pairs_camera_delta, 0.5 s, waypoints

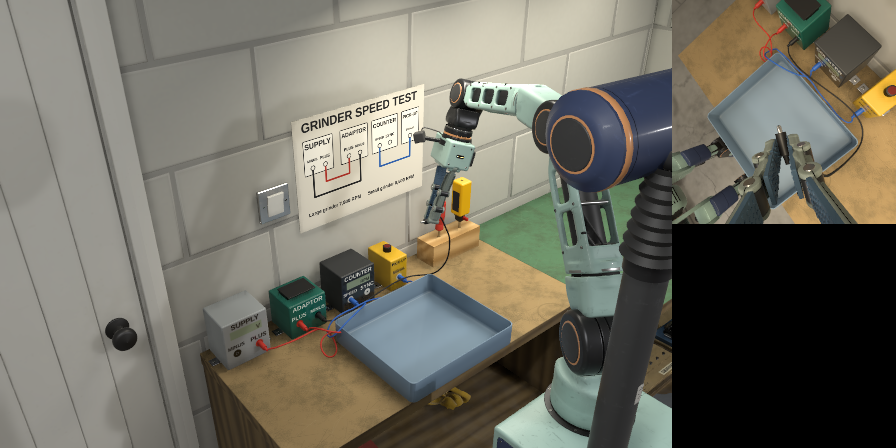R 227 -25 1510, -24 92 31, -20 -36 91, 12. Base. Camera 1045, -5 -87 -49

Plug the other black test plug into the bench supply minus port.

position x=-157 y=+104 z=-85 rotation rx=+2.4 ry=+25.3 rz=+6.2 grip=-12 | base forward=+0 left=+0 turn_left=+0.0
